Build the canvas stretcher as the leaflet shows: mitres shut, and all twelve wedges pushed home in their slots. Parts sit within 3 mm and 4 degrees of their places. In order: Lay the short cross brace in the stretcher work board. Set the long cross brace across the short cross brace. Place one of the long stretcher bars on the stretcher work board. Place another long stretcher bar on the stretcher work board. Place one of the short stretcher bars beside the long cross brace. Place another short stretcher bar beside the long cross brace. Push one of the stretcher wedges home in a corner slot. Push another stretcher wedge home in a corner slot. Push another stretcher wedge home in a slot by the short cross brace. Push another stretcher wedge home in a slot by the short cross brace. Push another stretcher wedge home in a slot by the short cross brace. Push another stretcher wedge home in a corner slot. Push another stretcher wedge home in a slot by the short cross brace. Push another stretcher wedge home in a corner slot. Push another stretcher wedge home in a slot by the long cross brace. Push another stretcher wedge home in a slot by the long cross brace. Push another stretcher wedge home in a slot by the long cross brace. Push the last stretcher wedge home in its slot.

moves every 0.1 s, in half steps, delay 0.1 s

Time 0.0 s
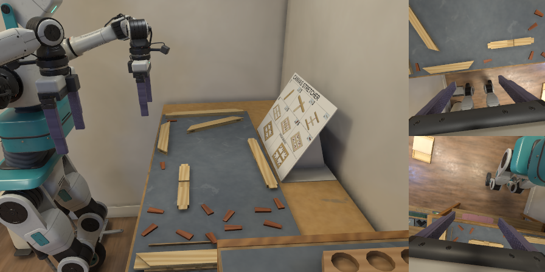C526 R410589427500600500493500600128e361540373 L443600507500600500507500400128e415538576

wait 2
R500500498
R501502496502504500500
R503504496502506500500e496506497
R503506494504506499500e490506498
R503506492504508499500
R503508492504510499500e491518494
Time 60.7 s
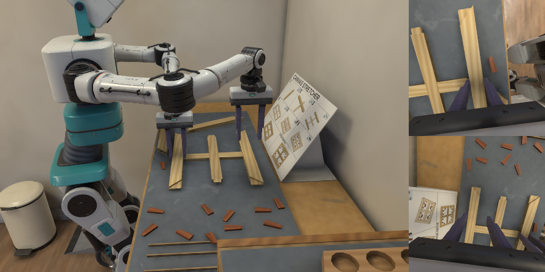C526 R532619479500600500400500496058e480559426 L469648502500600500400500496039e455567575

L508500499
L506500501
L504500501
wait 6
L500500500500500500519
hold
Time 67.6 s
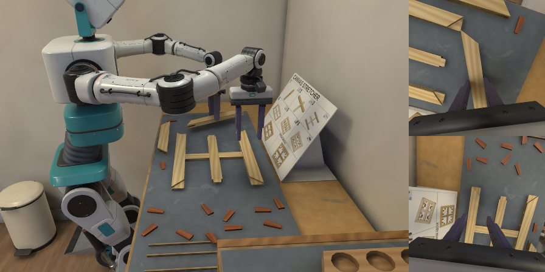C526 R532619479500600500400500496058e480560426 L505639577500600500452500588039e443563618

L498486491500458500500e500484498
L498494489500450500500
L496498487500446500500
L496500487500444500500
L498500487500444500500
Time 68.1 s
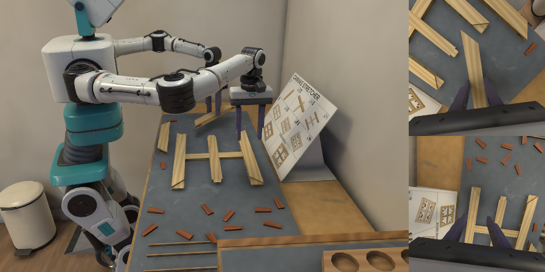C526 R532619479500600500400500496058e480560426 L504635574500600500420500560039e443560617

L496500487500446502500
L496500487500446502500e501496496
L498500487500444500500e501492496
L498500487500444500500e501492496
L496500487500444500500
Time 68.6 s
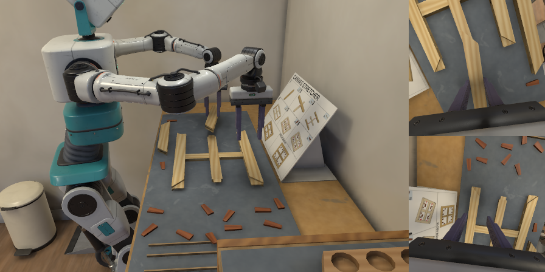C526 R532619479500600500400500496058e480560426 L503635571500600500400500510039e444559616

L496498487500444500500
L496500487500446500500
L498500487500446500500
L498498489500444500500
L498498489500444500500
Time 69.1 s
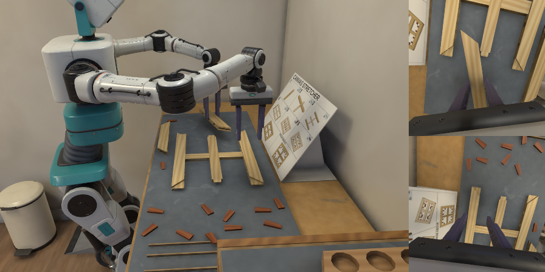C526 R532619479500600500400500496058e480560426 L502636567500600500410500457039e445559614

L496500487500444500500e501494496
L496500487500444500500e501492496
L498498487500446500500e501494496
L496500487498446500500e505496493
L496500487500444500500
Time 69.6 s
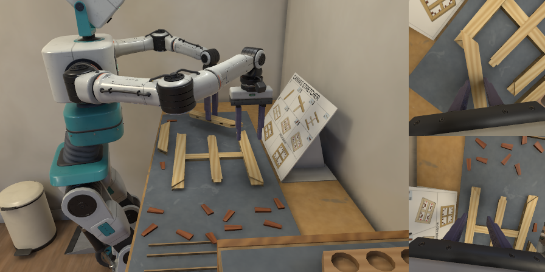C526 R532619480500600500400500496058e480560426 L502635564500600500445500417039e445558613

L496500487500444502500
L498504489500450502500
L498510491500456500500
L498522491500466498500
L499532494498476500500
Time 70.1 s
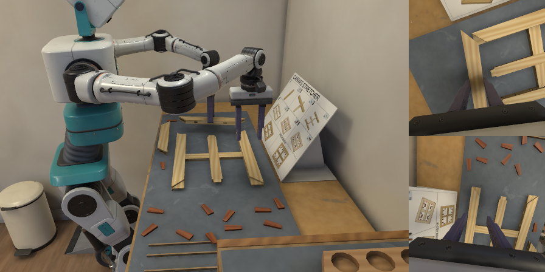C526 R532619479500600500400500496058e480560426 L501637561500600500492500400039e446559611

L500536498498488500500
L500536500500496500500e503514496
L500528500e503506494
L500516500
L500508500
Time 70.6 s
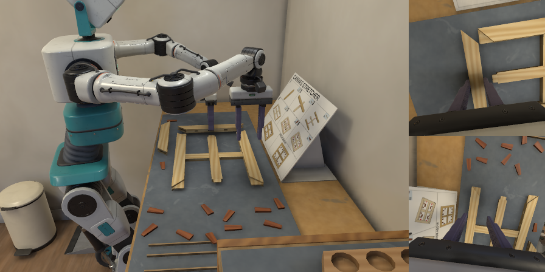C526 R532619479500600500400500496058e480560426 L501646560500600500503500400039e447563610

L500504500
hold
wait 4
L500502500
L500506500
L501506496
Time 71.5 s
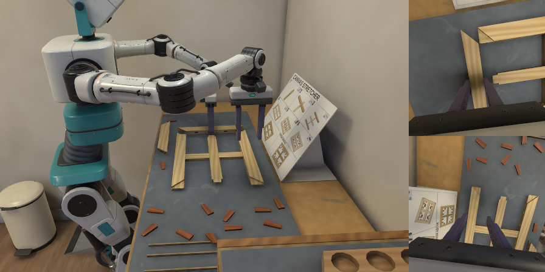C526 R532619479500600500400500496058e480560426 L501647560500600500503500400039e447563610

L500502490
L501502484
L502502480
L500502480
L500502480
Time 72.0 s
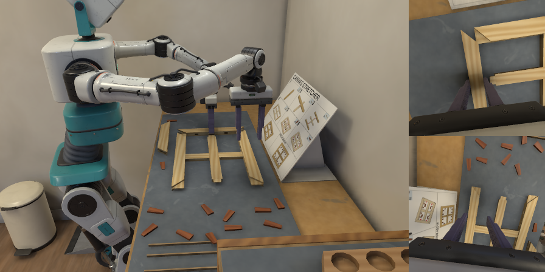C526 R532619479500600500400500496058e480560426 L501648557500600500503500400039e448564608

L500502480500498500500
L500502480
L501502482
L501502482
L501500484
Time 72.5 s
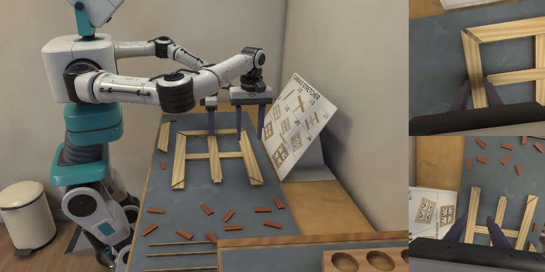C526 R532619479500600500400500496058e480560426 L501648552500600500504500400039e450564604

L500500490
L501500494
L501500494
hold
L500500498
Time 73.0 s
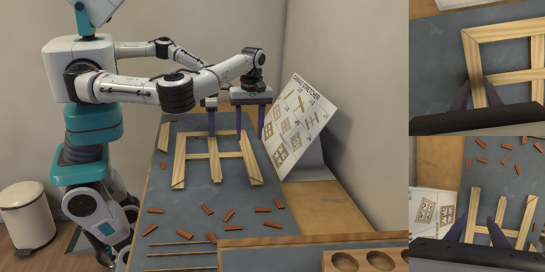C526 R532619480500600500400500496058e480560426 L501648549500600500504500400039e450565602

hold
hold
hold
hold
hold
L500500500500500500519
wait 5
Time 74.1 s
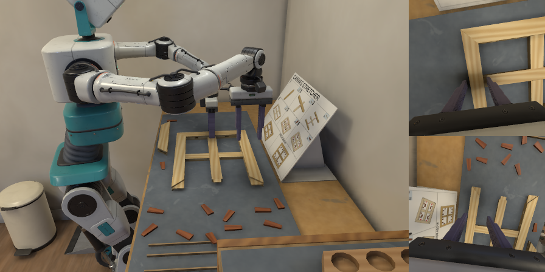C526 R532619479500600500400500496058e480560426 L501648548500600500504500400058e450565602

R495500503500496500500 L500496500
R488502510500488500500 L500488500
R478506518500476500500 L499476506
R466510528500462500500 L499466514
R452512538500448500500 L500456531
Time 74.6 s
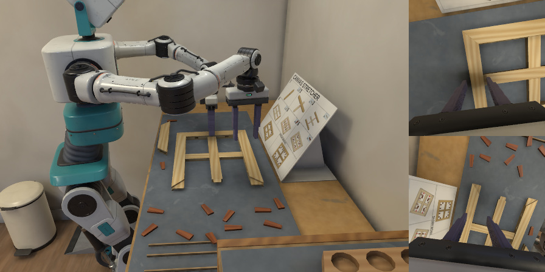C526 R528620483500600500402500482058e480560426 L501644549500600500504500400058e450563603

R443514544500438500500 L499450551e483466538
R438514550500432500500 L498448569
R433516553500428502500 L499450585
R433516553500428502500 L497452593
R435518553500430502500 L499454595
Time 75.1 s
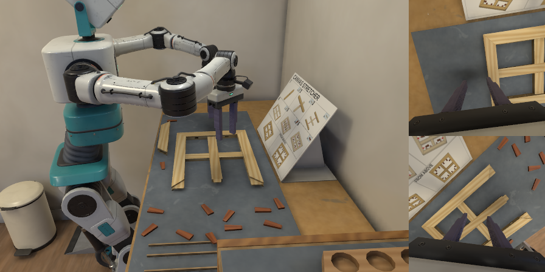C526 R512624496500600500432500427058e481562427 L501630567501600500504500400058e445556614

R436516551502430502500e510502524 L498458589e465480544
R436516551502430500500 L498460577e471478533
R435516553502430500500 L497470558e480484523
R433518553500428502500 L499480540
R436516551500428500500 L500490524
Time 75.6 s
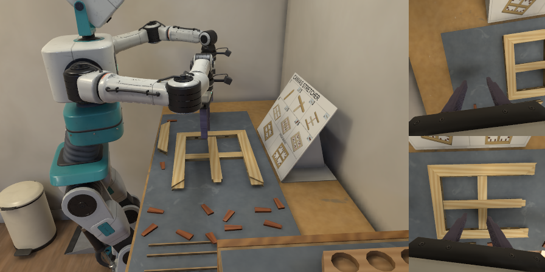C526 R494628511500600500494500400058e484564435 L500620588500600500504500400058e436551626

R436516551502430500500
R436516551502430502500
R436516551500430502500
R435516553500430500500
R435516553500430500500
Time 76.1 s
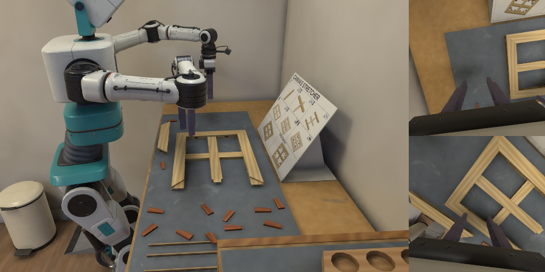C526 R475633525500600499560500420058e487566450 L500619590500600500504500400058e435550627

R436516551502428500500
R436516551502428500500
R436518551502432500500
R440520548500436502500
R450518542500444502500
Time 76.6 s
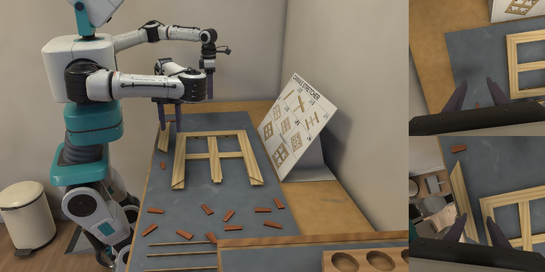C526 R457638540500600500597500476058e487569469 L500619590500600500504500400058e435550627

R460518531502456500500
R474516522502472500500
R488512512502486500500
R495508505500494500500
R498504500500498500500
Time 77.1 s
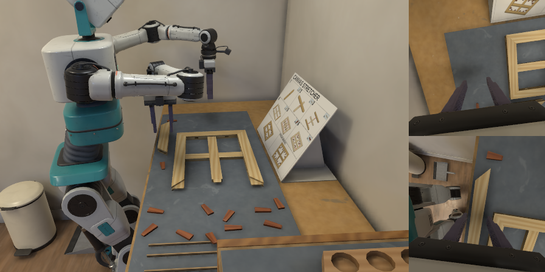C526 R450642547500600500600500506058e485571480 L500619590500600500504500400058e435550627

hold
R500502500
hold
R500500500
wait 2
R500504500
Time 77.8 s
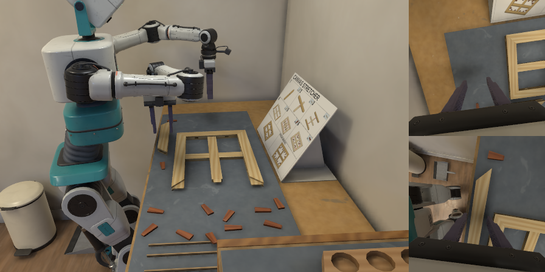C526 R449643547500600500600500507058e485572480 L500619590500600500504500400058e435550627

R500510500
R500516500
R500518500
R500516500
R500514500
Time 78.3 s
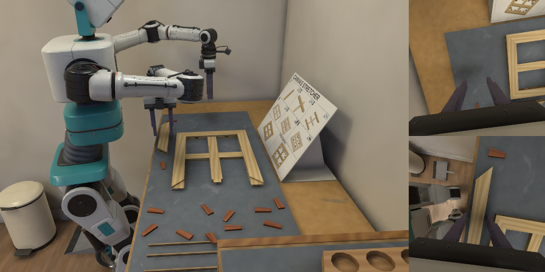C526 R449646546500600500600500507058e484573480 L500619590500600500504500400058e435550627

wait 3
R500500500500500500460
R502500500500500500460
R500500500500500500460
R500500500
hold
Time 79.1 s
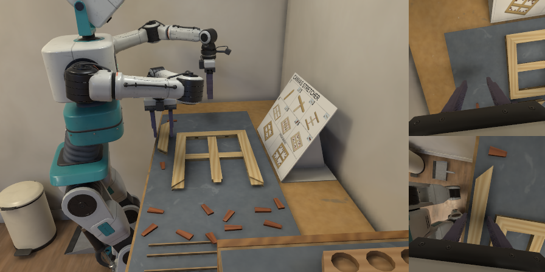C526 R449648546500600500600500507048e484574480 L500619590500600500504500400058e435550627

R500500500500500500460
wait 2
R500496500
R500488500
R500476498
R502464498
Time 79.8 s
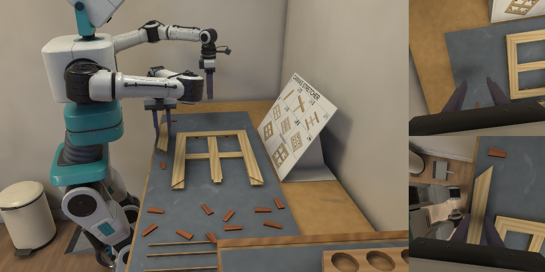C526 R449647547500600500600500507039e484574480 L500619590500600500504500400058e435550627

R506458489500506500500
R515460474500512500500
R527468454500520500500
R537480434500530502500
R543490420500538502500
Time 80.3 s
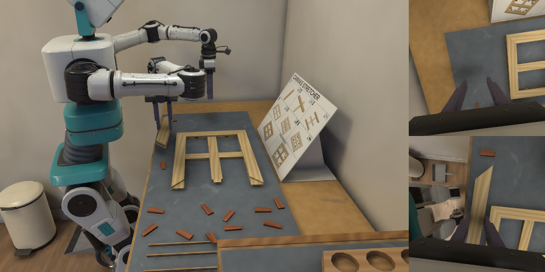C526 R453636541500600500600500497039e487568473 L500619590500600500504500400058e435550627

R549496411498542500500e502492399
R552500408498542500500e493492393
R554500408498542500500e486492390
R552502406498542500500e476494390 L500500500
R552500408498542500500
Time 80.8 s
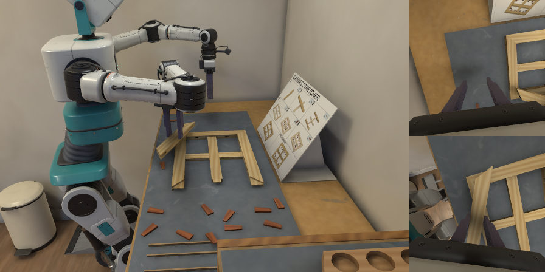C526 R467635516500600501591500459039e486567443 L500619590500600500504500400058e435550627

R552498408498542500500
R552500408498544500500
R554500408498544500500
R554500406498542500500
R552500406498542500500
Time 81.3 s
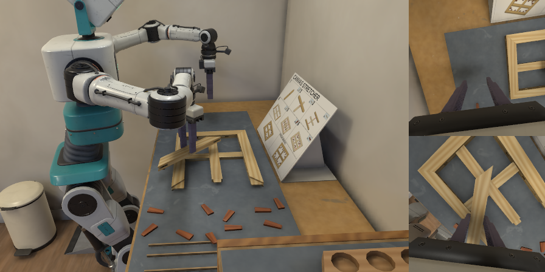C526 R481635490500600500566500425039e473566415 L501619590500600500504500400058e435550627

R552500408498542500500
R554500408498544500500
R554500408500544500500
R549502411500540500500
R545506419498536500500
